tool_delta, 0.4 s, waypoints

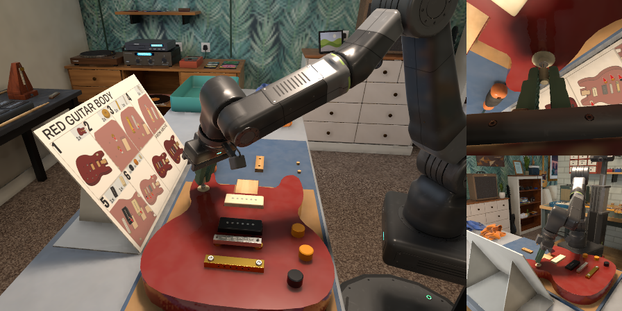R -72 384 617, -24 92 29, -76 0 -64, 11. Camera 471, 0 47 88, 100 0 0

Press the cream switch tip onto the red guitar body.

R503500506500500500489
